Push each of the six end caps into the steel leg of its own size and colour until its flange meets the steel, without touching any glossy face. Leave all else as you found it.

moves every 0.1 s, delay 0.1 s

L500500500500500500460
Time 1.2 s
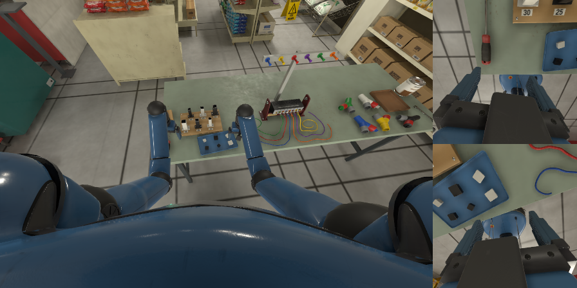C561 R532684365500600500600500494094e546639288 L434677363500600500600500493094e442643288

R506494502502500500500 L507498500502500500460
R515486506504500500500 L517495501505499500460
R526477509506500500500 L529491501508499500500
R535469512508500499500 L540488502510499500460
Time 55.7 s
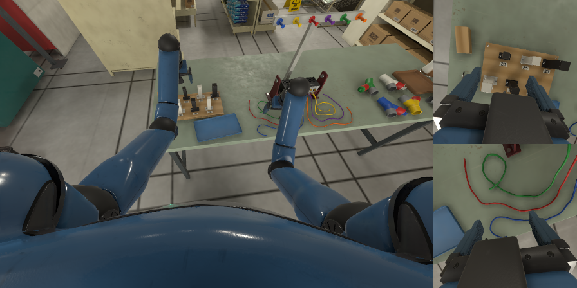C561 R576645382502594534600500493094e562634297 L453627420496594534599500513094e451609329

hold
hold
hold
hold
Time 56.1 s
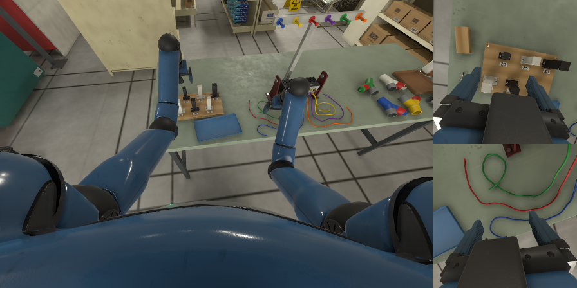C561 R575645382502594534600500493094e562634297 L453627420496594534599500513094e451609329

hold
hold
hold
hold
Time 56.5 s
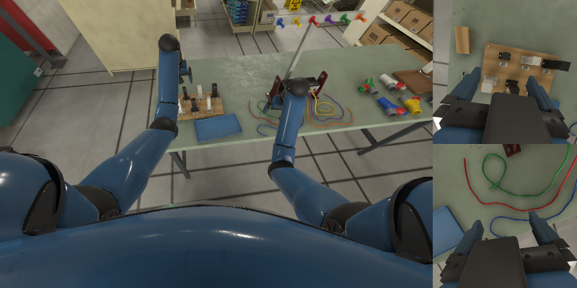C561 R576645382502594534600500493094e562634297 L453627420496594534599500513094e451609329

done
